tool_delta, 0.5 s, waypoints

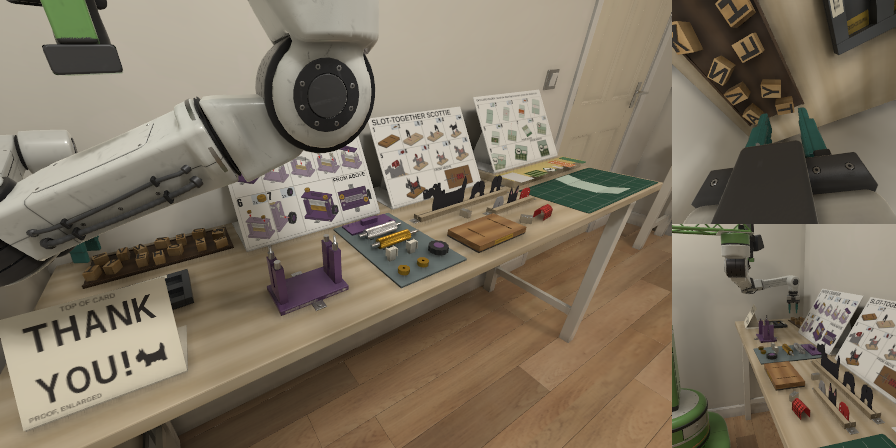R -570 339 564, -12 99 -1, 21 1 -98, 40. Base. Camera 414, -2 46 89, 100 4 0

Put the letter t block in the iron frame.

R495502535499500498500 B500500500
